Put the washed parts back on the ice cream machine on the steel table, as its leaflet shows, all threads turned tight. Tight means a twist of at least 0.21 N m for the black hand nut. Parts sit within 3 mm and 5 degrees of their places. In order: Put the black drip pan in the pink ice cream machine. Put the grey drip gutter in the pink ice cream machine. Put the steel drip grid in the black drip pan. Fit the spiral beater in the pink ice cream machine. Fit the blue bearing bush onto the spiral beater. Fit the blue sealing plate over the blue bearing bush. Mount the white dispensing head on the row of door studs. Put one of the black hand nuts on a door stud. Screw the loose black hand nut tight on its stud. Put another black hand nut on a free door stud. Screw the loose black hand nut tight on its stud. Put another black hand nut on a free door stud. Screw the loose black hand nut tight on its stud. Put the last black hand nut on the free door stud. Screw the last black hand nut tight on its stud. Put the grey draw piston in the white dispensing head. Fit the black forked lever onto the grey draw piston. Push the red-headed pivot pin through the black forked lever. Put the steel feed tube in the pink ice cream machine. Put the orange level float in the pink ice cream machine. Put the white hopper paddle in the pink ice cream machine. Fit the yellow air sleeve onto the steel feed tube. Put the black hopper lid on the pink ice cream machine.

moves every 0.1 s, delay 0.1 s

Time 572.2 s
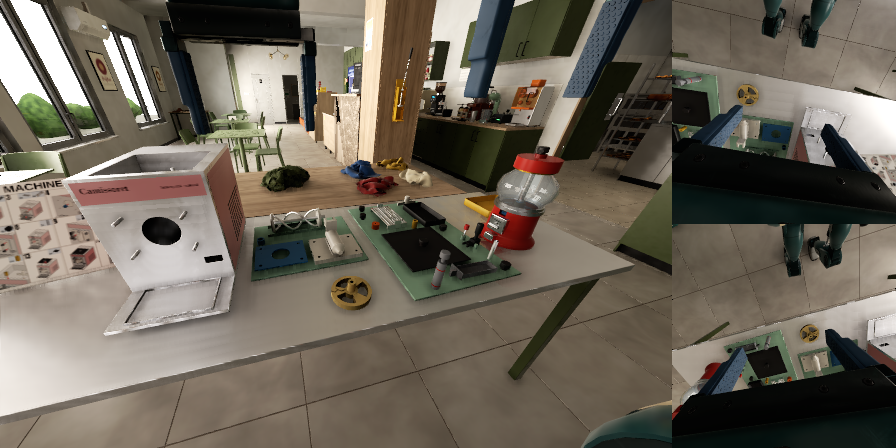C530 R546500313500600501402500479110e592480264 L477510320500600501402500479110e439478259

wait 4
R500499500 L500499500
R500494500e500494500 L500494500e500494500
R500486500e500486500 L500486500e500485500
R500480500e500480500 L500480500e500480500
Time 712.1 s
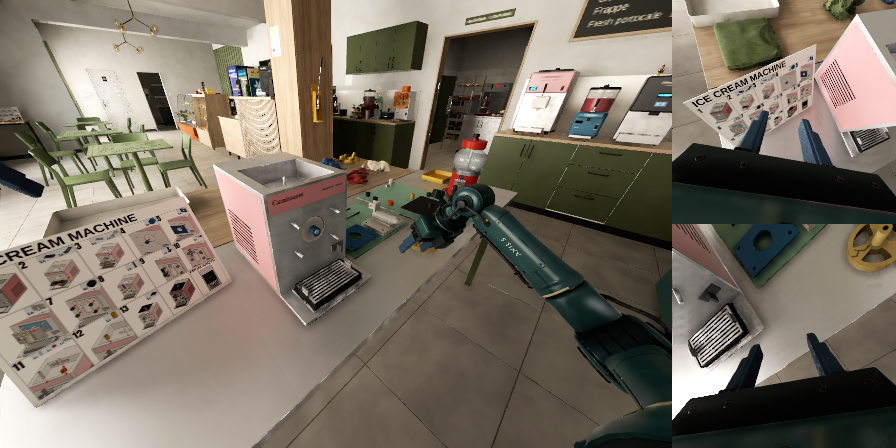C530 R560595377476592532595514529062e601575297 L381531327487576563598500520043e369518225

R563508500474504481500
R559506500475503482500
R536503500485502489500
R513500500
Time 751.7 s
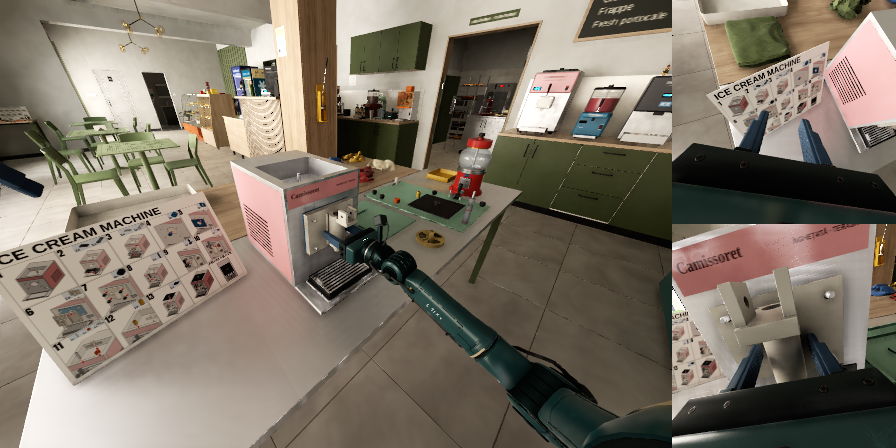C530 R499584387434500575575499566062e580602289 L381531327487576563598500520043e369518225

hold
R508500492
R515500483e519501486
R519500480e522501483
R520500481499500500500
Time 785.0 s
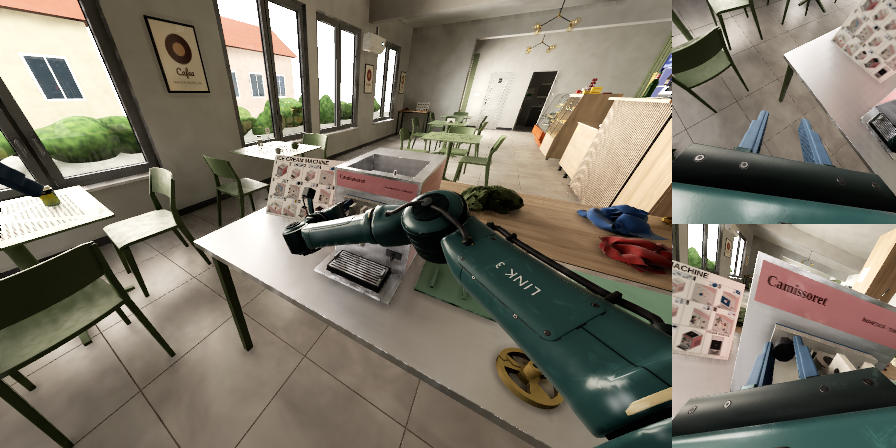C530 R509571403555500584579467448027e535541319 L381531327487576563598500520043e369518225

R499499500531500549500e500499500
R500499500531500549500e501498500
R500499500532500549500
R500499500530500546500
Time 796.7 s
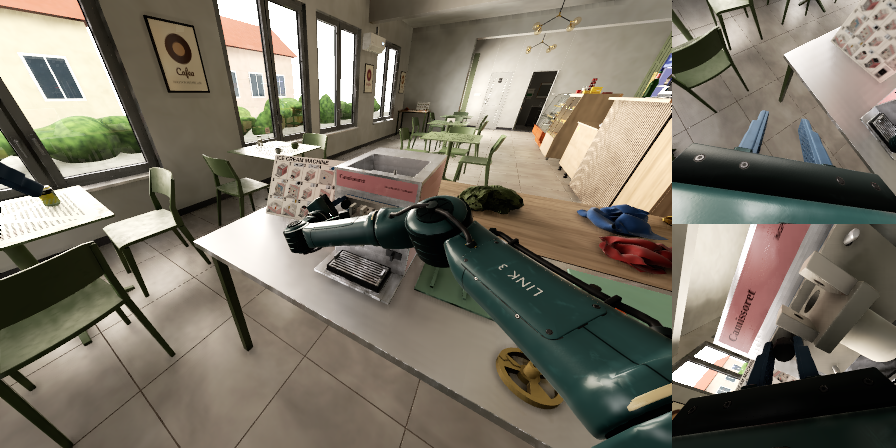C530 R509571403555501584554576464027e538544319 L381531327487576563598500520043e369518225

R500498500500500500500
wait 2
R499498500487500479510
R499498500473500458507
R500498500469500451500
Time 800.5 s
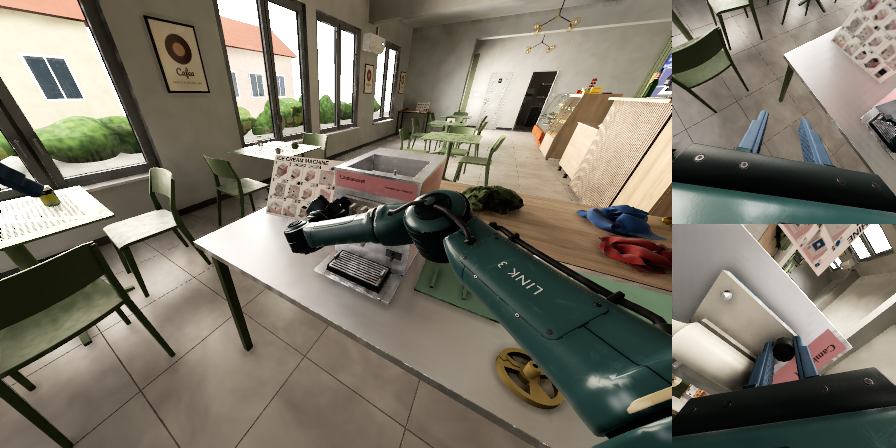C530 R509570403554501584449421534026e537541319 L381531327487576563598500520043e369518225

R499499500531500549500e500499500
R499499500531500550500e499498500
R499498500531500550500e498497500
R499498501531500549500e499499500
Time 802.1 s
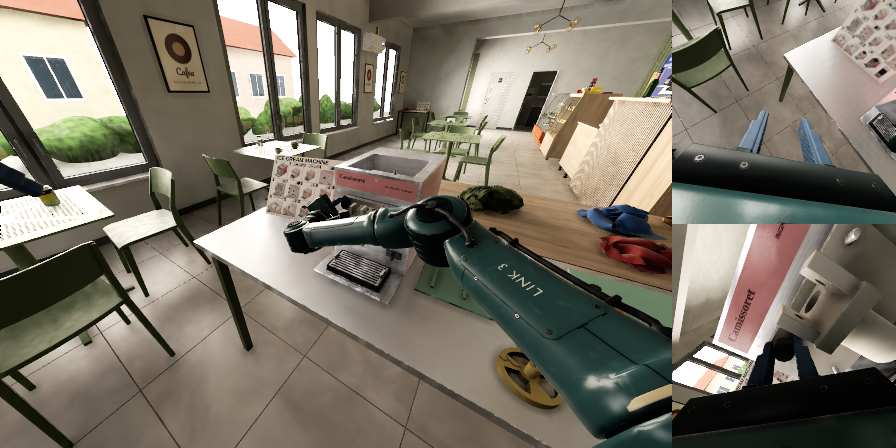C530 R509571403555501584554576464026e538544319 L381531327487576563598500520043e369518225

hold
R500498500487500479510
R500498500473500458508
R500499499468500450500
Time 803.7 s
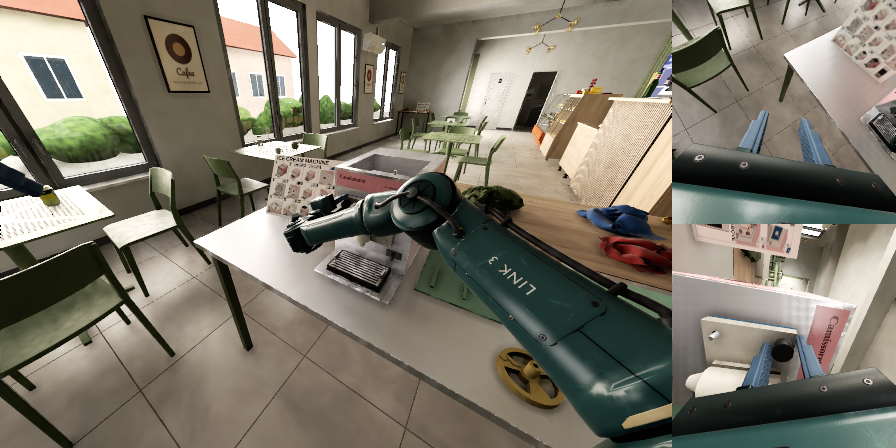C530 R509570403554500584452418531034e531535317 L381531327487576563598500520043e369518225

R500500500468500451500
R500500500468499450500e499498500
R500499500469499451500e503501501
R501500500469500451500
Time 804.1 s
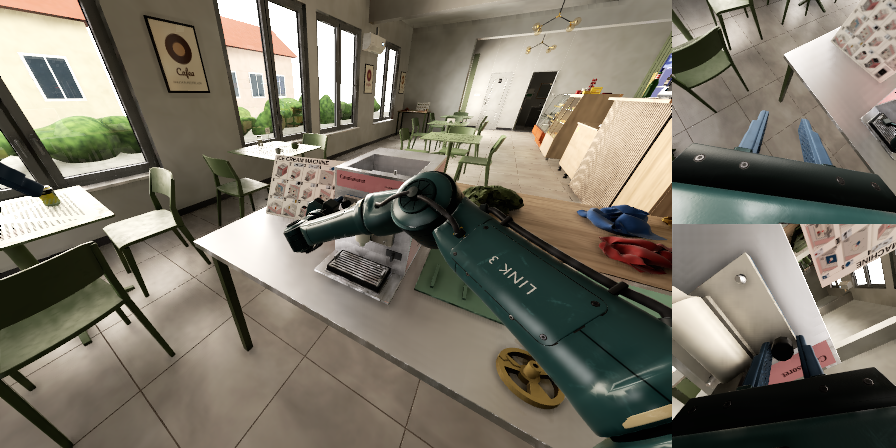C530 R509570403554501584416504554034e532534317 L381531327487576563598500520043e369518225

R500501500468500450500e499501500
R499499500469500451500
R501501500468500451500e501501500
R500499500468500450500e503503501
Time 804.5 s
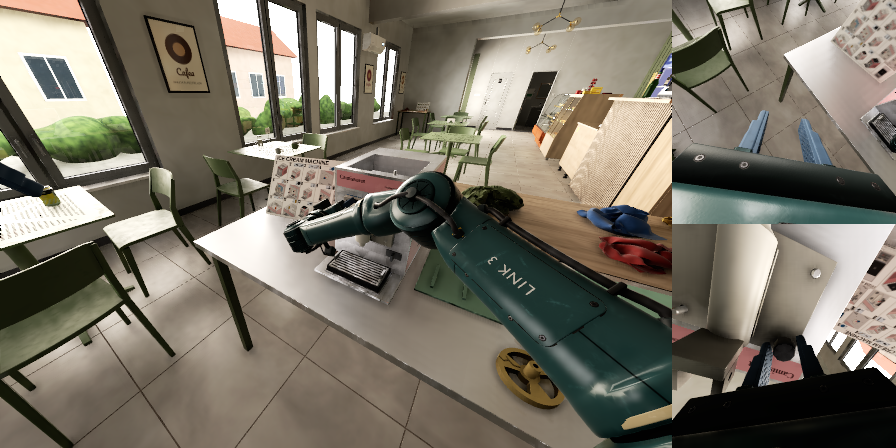C530 R509570403554501584443573536034e531534317 L381531327487576563598500520043e369518225

R500500500469500451500
R500500500469499450500
R500500500472500457466
R500500500494500491500
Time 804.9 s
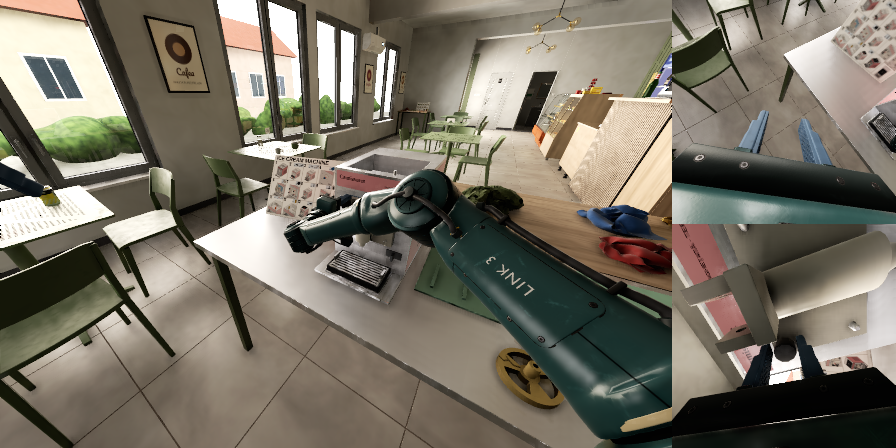C530 R509570403555501584508600494033e529533316 L381531327487576563598500520043e369518225

R500500500517500527500e507505503
R500498500528500543500
R500498500529501546500
R499498500529500546500
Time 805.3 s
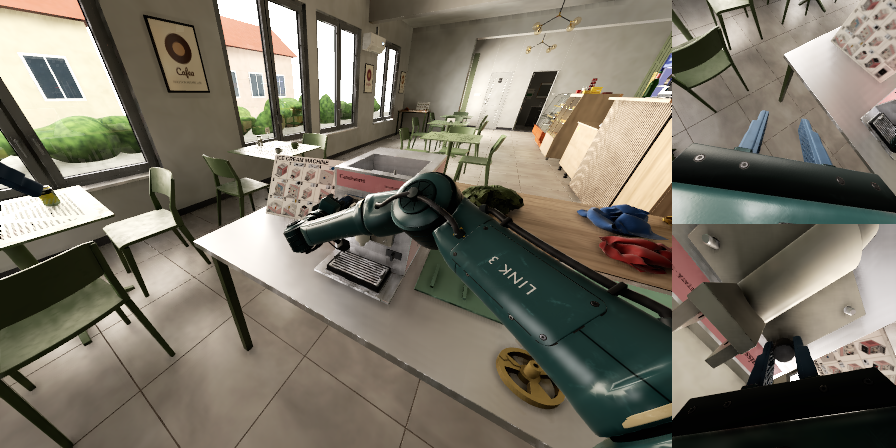C530 R509571403555501584450581531026e532535317 L381531327487576563598500520043e369518225

R499498500530500546500
R499498500530500546500
R499498500529500546500
R499498500529500545500
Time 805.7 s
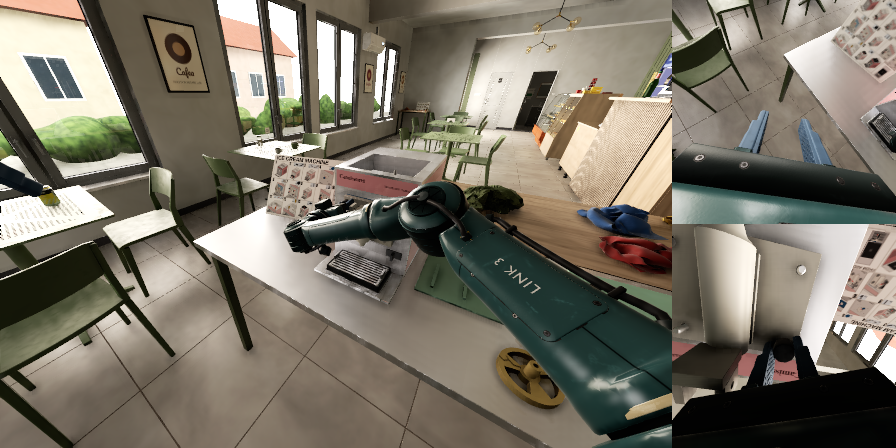C530 R509571403554501584418521553026e535539318 L381531327487576563598500520043e369518225

R499498500530500545500
R499498500530500545500e500501500
R499498500529501545500e497498499
R499498500529501546500e498498499
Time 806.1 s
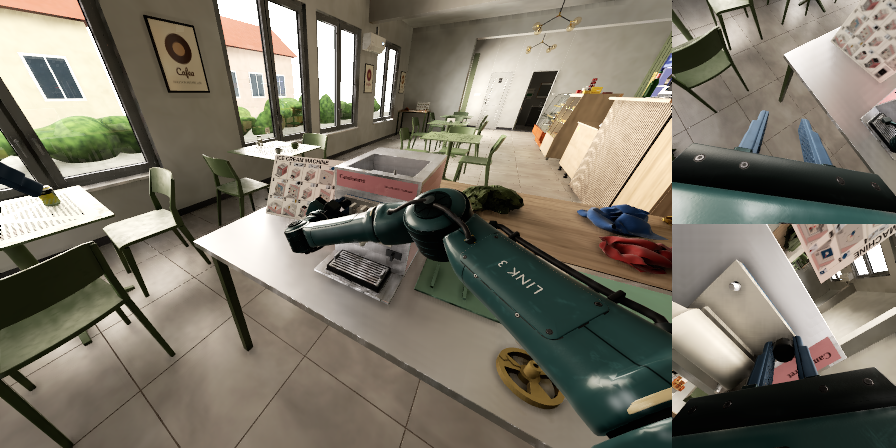C530 R509570403554501584436435541026e536541319 L381531327487576563598500520043e369518225

R499498500530500547500e499499500
R499498500529500545500e500500500
R500498500527500542500e498498500
R500498500517500526500
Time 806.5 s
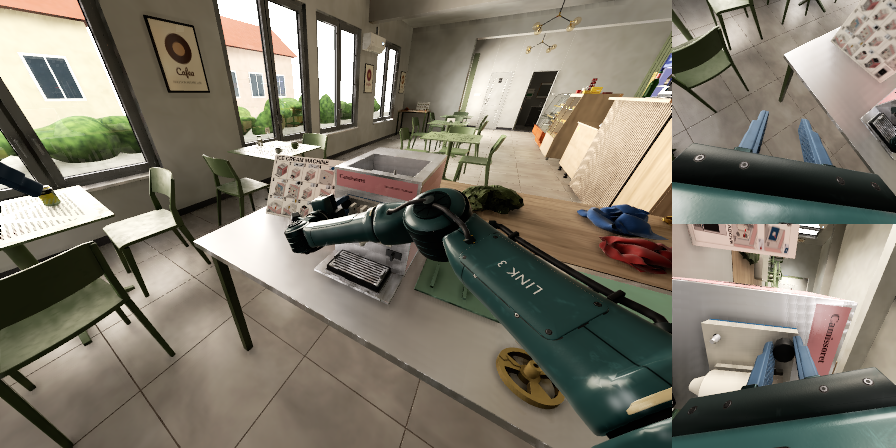C530 R509570403554500584486401509026e536540318 L381531327487576563598500520043e369518225

R499498500506500510500
hold
hold
R499498500505500509500
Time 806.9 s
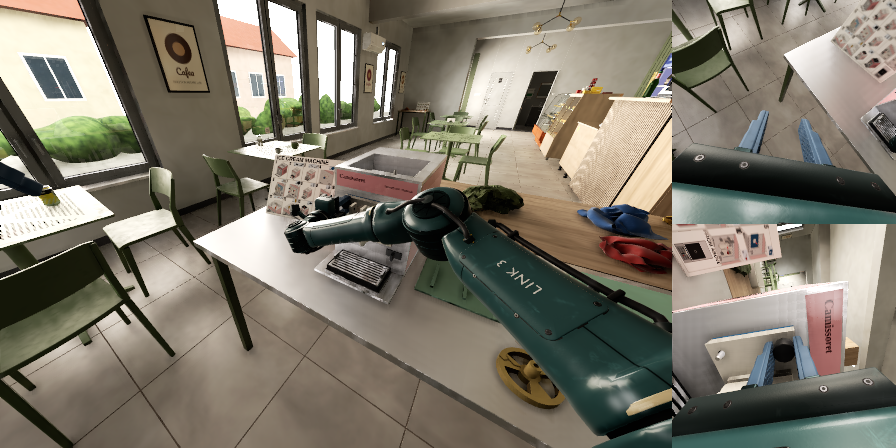C530 R509570403554500584495400503026e536540318 L381531327487576563598500520043e369517225

R499498500512500519500
R500498500514500523500e500498500
R500498500514500523500
R499498500514500523500
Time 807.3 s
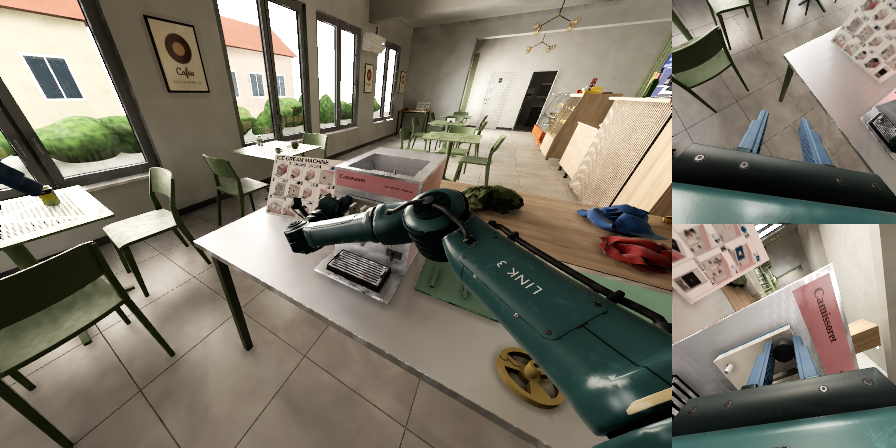C530 R509570403554500584526405483026e537541319 L381531327487576563598500520043e369517225

R499498500515500523500e499498499
R499498500515500523500
R500499499496500493500e502503501
hold
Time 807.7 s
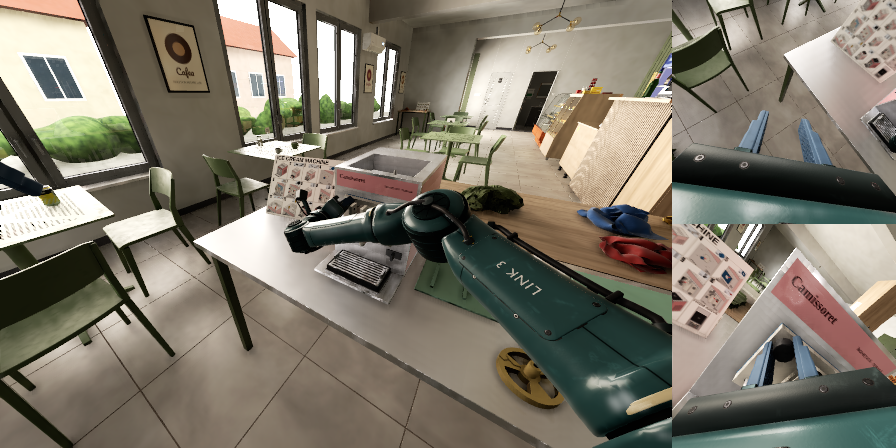C530 R509570403555500584541413473026e537542319 L381531327487576563598500520043e369518225

hold
hold
hold
R500499500506500509500e498496499
R500499499512500519500
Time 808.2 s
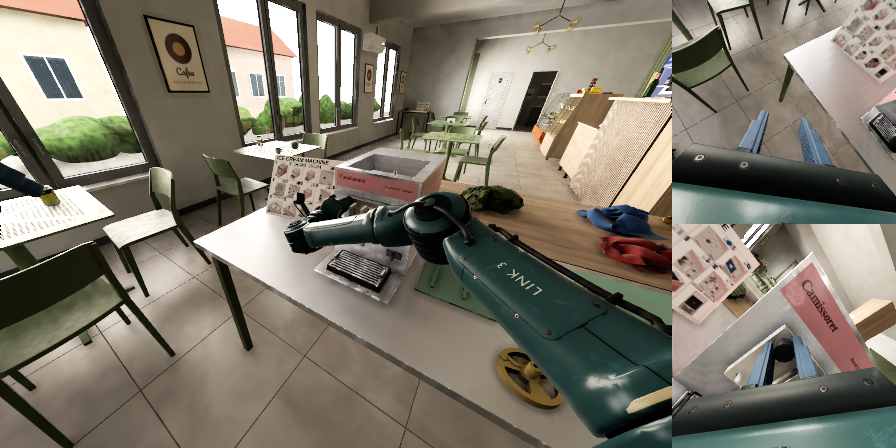C530 R509571403555500584538411475026e536542319 L381531327487576563598500520043e369518225

R500499499515500523500e498498500
R500499499515500523500
R500499499515500523500e499499500
R500499499514500522500
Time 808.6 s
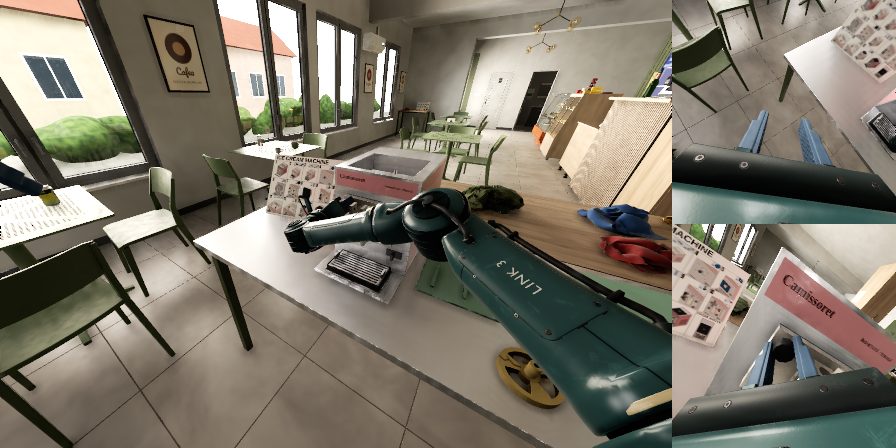C530 R509570403555500584566438457026e536541318 L381531327487576563598500520043e369517225

R500499499509500515500
hold
hold
R500500499
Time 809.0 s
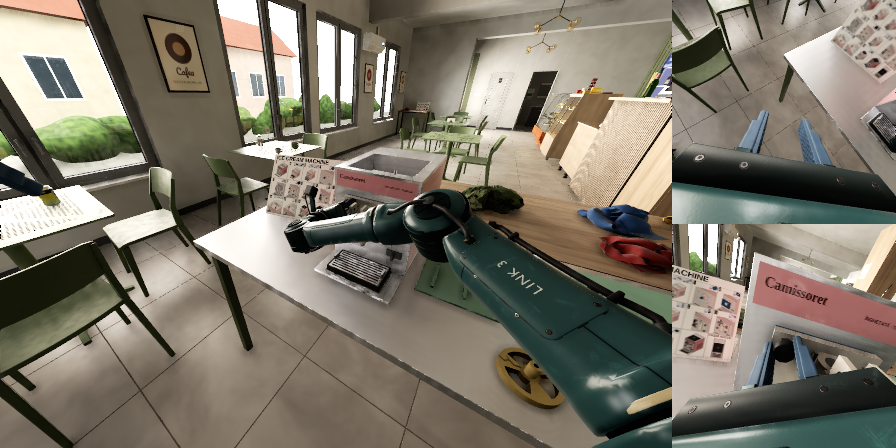C530 R509570403554500584573450453026e537541319 L381531327487576563598500520043e369518225

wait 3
R500500499501500501510
hold
hold
R500500500500500500500
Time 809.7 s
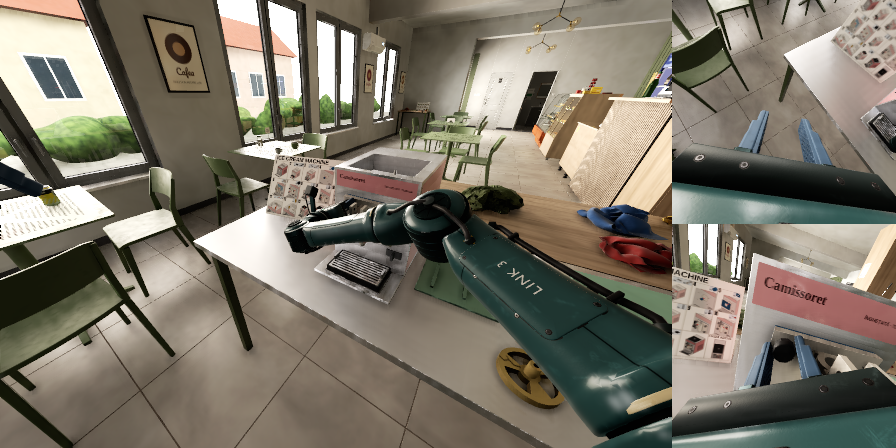C530 R509570403554500584573451452036e537541319 L381531327487576563598500520043e369518225

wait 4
R500501500
hold
hold
hold
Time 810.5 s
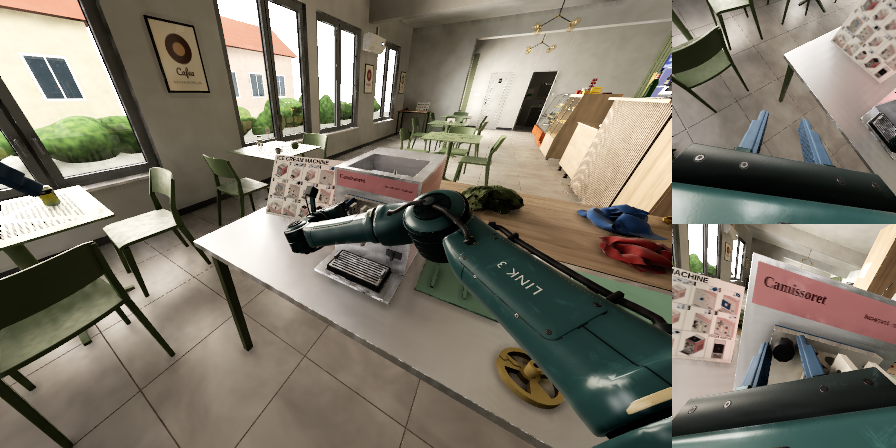C530 R509570403554500584573451452036e537541319 L381531327487576563598500520043e369518225

R493500490
R487500481e492489497
R484500477
R485499476499501499504
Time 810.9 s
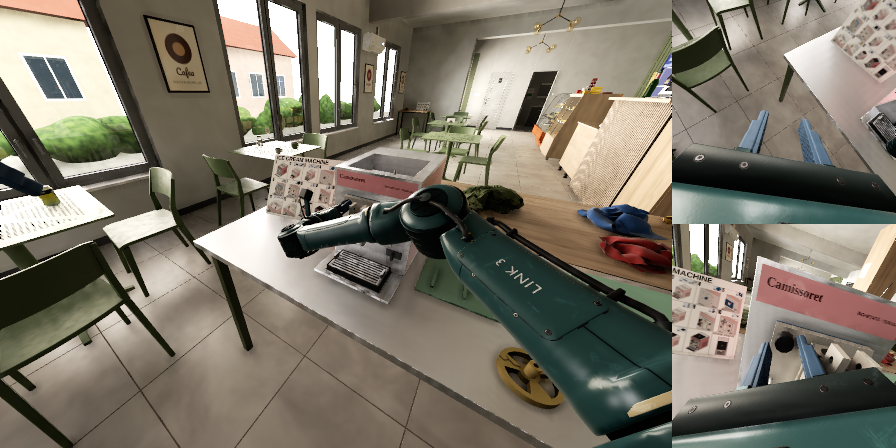C530 R505570397554500584573451453036e534538318 L381531327487576563598500520043e370517225

R482500472
R478500466500500500510e484490494
R475500459500500501500e481490493
R477501457499501502503e482490492
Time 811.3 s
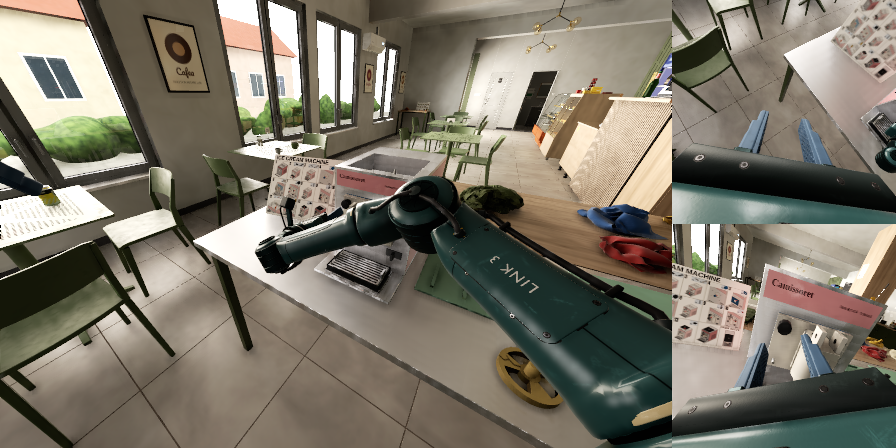C530 R495570382554501584573451453047e528535316 L381530327487576563598500520043e370517225

R494505465496503505500e493489496
R514507475494505508500e509483500
R537511488491507513500e532486508
R552515496489508517500e551490512
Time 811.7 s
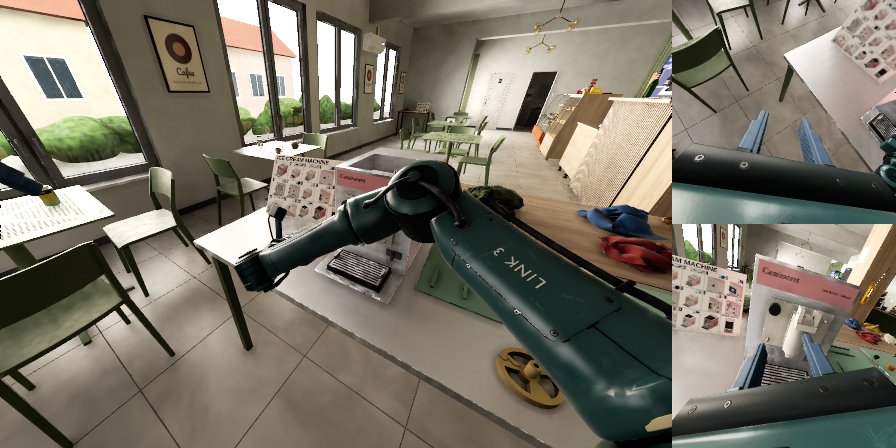C530 R500574370558515580576456453050e532529316 L381531327487576563598500520043e370518225

R559516500487509518500
R561516500487509518500
R559516500488509518500
R558515500487509518500
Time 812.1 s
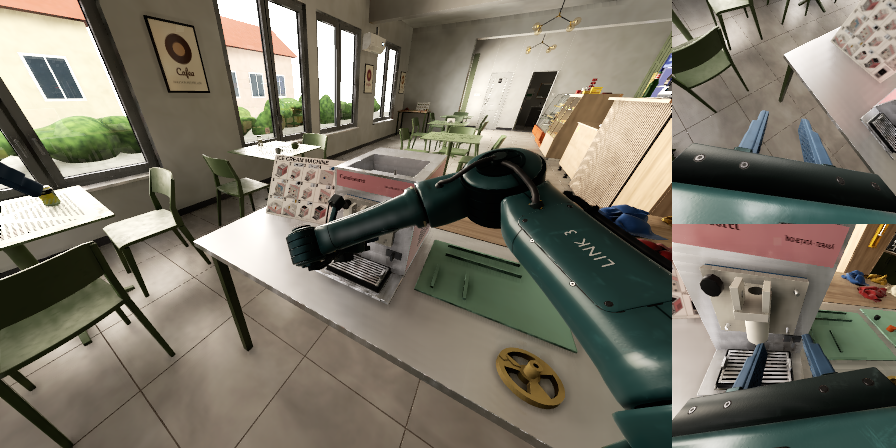C530 R525581370559545567581469450050e560527319 L381531327487576563598500520043e369518225

R559515499487509518500
R557515498488509518500
R556514499488509518500
R556514499487509517500
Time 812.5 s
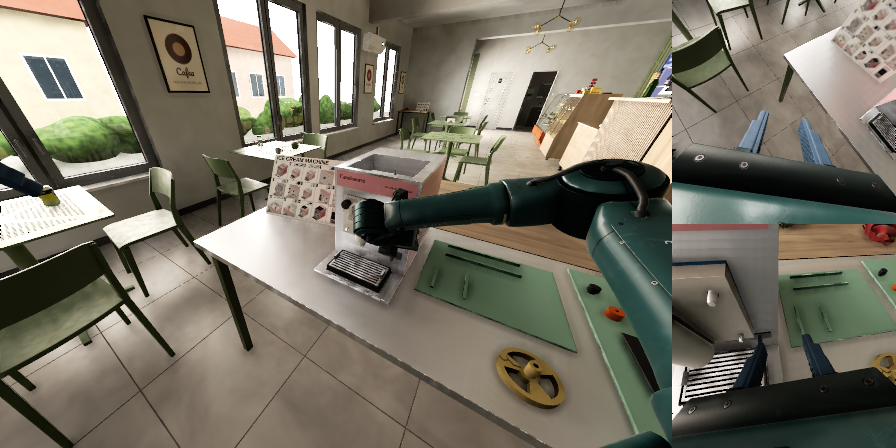C530 R551587369550571549581481444050e588530311 L381531327487576563598500520043e369518225

R556514498487509517500
R555513498488508518500
R555513499488508518500
R556513499487509518500
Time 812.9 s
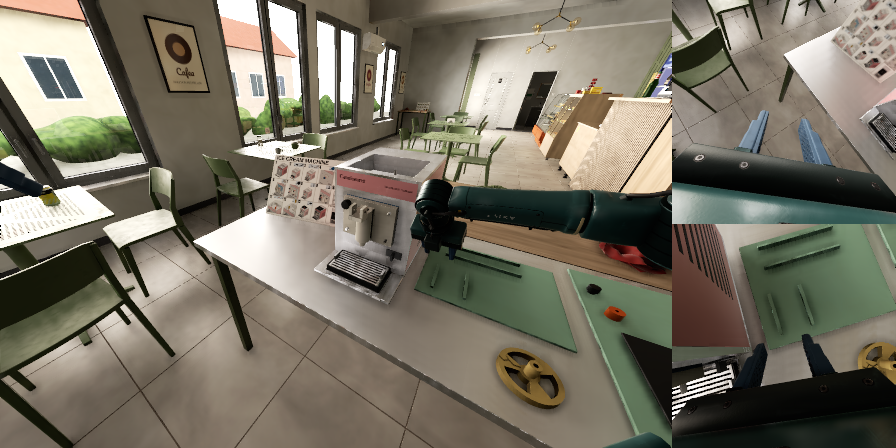C530 R578594368530592525576493435050e608535299 L381531327487576563598500520043e369518225

R554512498488509517500
R555512498488509517500
R555512498488508518500
R551510499489507517500
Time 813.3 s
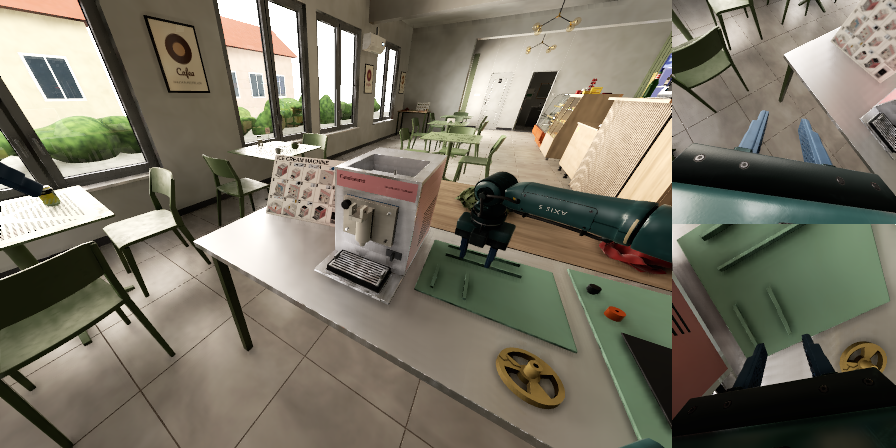C530 R600599368508599507569499428050e614540292 L381531327487576563598500520043e369518225

R530505499493505510500
R510501500
hold
hold
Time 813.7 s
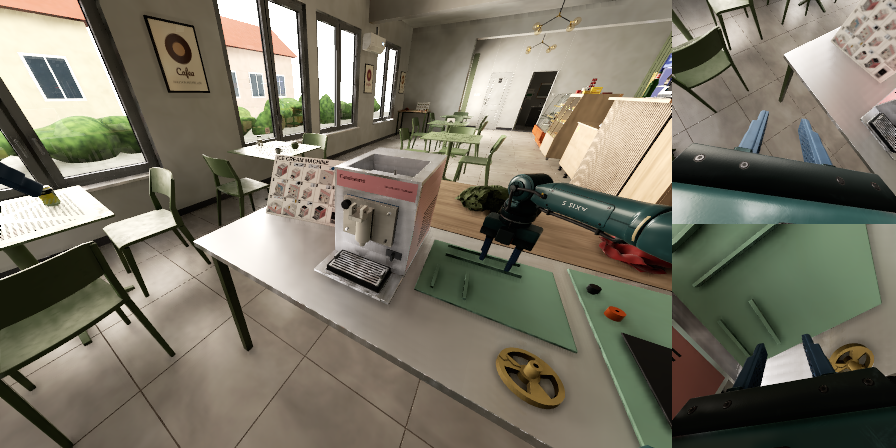C530 R608600367499600500566501425050e614541293 L381531327487576563598500520043e369518225

hold
B502497498
B504493495
R500501501 B507487491
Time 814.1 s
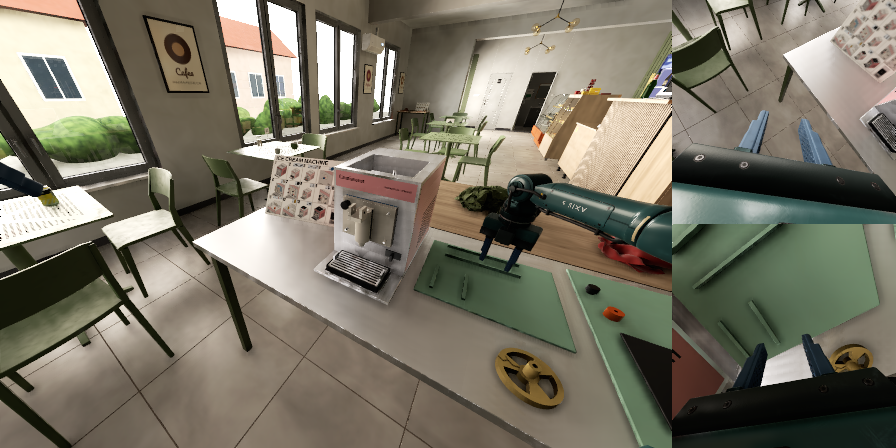C530 R608600367500600501566501425050e614541293 L381531327487576563598500520043e370518225

B510482488
B513477485
B515473482
B516469479
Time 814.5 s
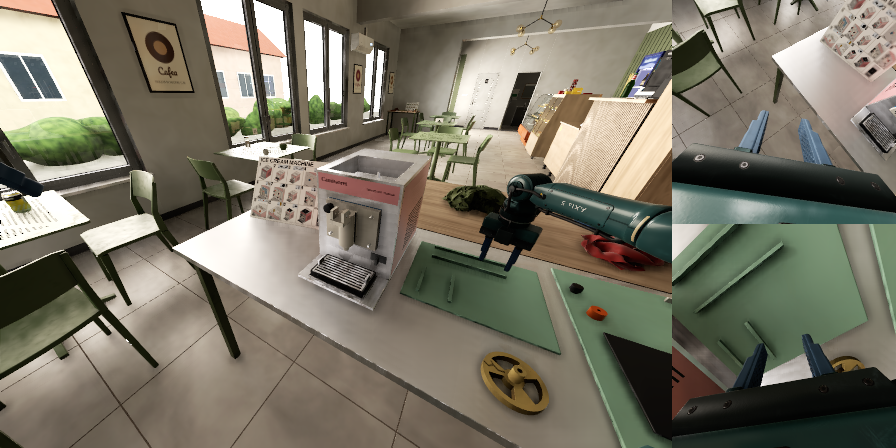C530 R608600367500600500566501425050e614541293 L381531327487576563598500520043e370518225

B518467477
B519465477
B519464476
B519464475
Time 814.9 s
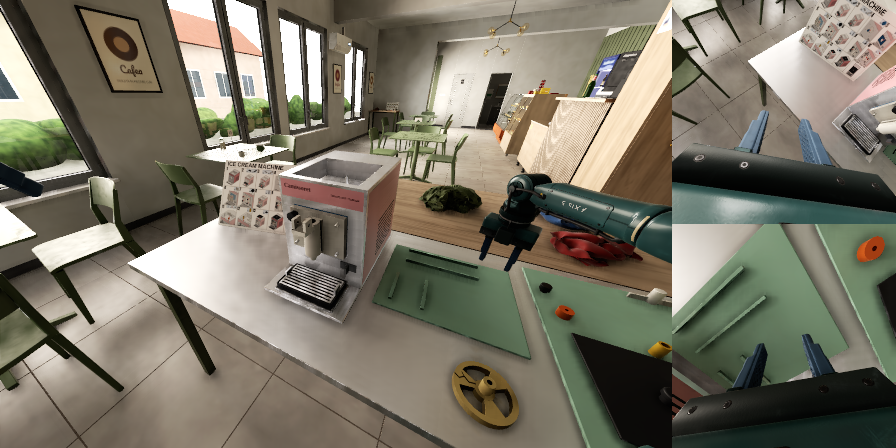C530 R607600367500600500566501425050e614541293 L381531327487576563598500520043e370518225

B519465475
B519466477
B518467478
B516470480
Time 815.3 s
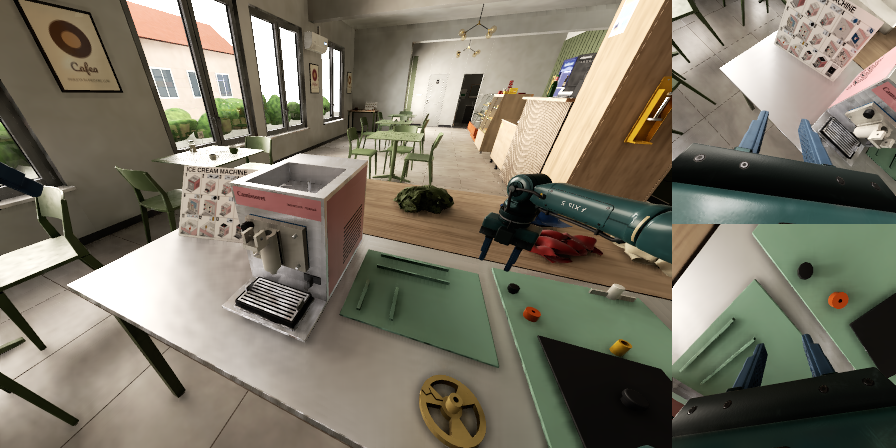C530 R607600367499600500566501425050e612541292 L381531327486577563598500520043e368518222

B514474482
B512478485
B510482488
B507487491
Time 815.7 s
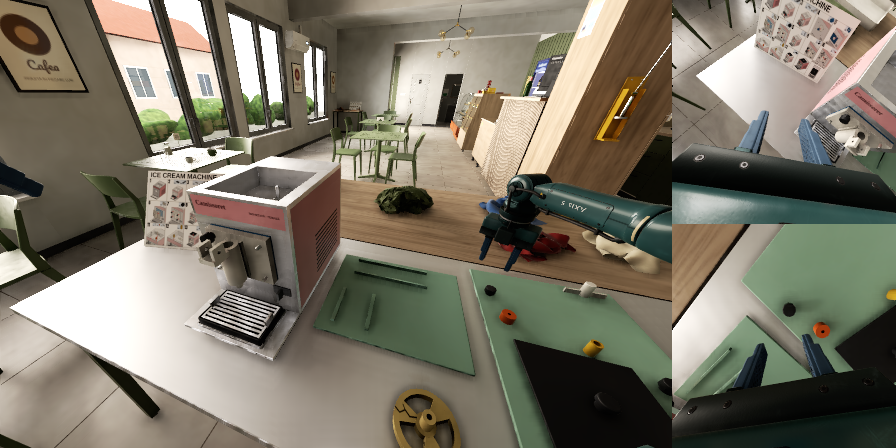C530 R607600367499600500566501425050e613541293 L381531327486576563598500520043e369518224

B504493495
hold
hold
hold
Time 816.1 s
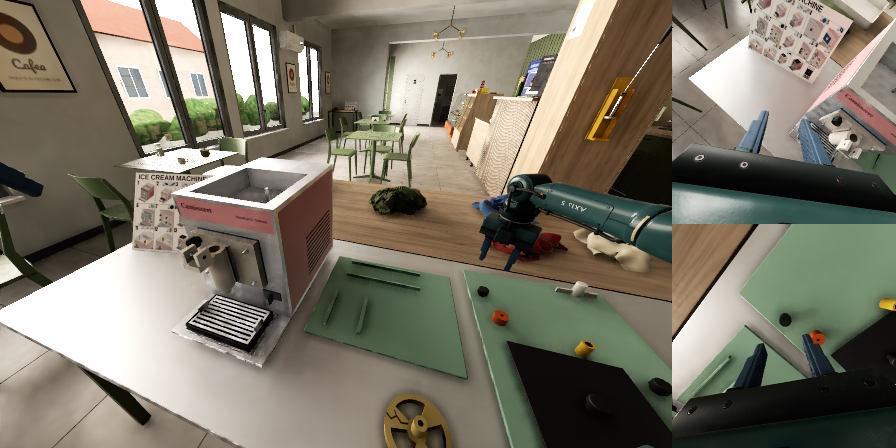C530 R607600367500600500566501425050e614541293 L381531327487576563598500520043e370518225

hold
R502514500
R503526500
R503532501
